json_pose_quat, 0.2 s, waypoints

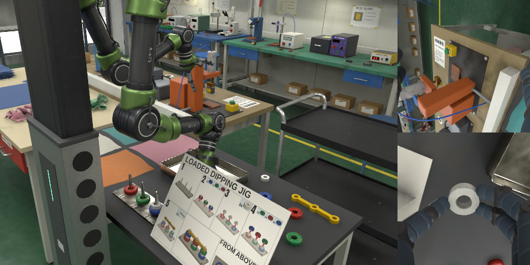R 287 -227 103, 9 1 -100, 89 45 8, 27, tips 0 -23 145, 12 22 146, -12 20 146. L 656 200 357, 74 0 -67, -67 -1 -74, 126, tips 0 75 145, 12 -74 147, -12 -74 147. Base. Camera -507 -1023 814, 63 67 -41, 73 -68 2
{"right": {"position": [0.287, -0.227, 0.103], "rotation": [0.035, 0.522, 0.852, 0.025], "gripper": 0.027, "thumb": [0.000, -0.023, 0.145], "index": [0.012, 0.022, 0.146], "middle": [-0.012, 0.020, 0.146]}, "left": {"position": [0.656, 0.200, 0.357], "rotation": [0.287, -0.648, 0.644, -0.289], "gripper": 0.126, "thumb": [0.000, 0.075, 0.145], "index": [0.012, -0.074, 0.147], "middle": [-0.012, -0.074, 0.147]}, "base": [0.000, 0.000, 0.000]}

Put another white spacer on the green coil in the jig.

{"right": {"position": [0.263, -0.175, 0.102], "rotation": [0.038, 0.544, 0.837, 0.040], "gripper": 0.012, "thumb": [0.000, -0.015, 0.143], "index": [0.012, 0.013, 0.143], "middle": [-0.012, 0.013, 0.144]}, "left": {"rotation": [0.288, -0.647, 0.644, -0.289]}}
